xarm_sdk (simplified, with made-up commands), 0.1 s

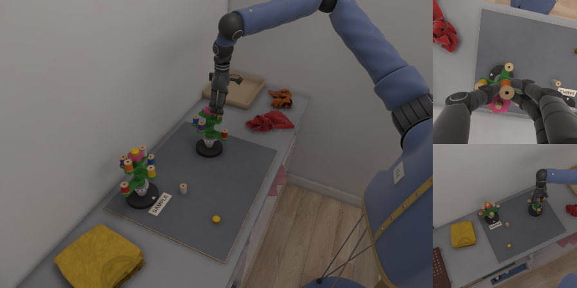R 738 -427 262, 0 2 -100, 15 99 1, 17, tips 0 -20 176, 15 20 177, -15 19 178. Base. Camera 594 651 987, 10 -75 -65, -98 -17 4
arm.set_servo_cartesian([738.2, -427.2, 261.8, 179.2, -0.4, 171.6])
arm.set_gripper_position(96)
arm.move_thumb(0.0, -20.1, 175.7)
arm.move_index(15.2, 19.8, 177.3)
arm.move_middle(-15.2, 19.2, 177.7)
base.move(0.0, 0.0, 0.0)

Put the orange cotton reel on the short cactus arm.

arm.set_servo_cartesian([739.6, -428.0, 260.1, 178.7, 0.4, 171.6])
arm.set_gripper_position(12)
arm.move_thumb(0.0, -10.3, 172.2)
arm.move_index(15.2, 12.2, 174.6)
arm.move_middle(-15.2, 12.0, 175.2)
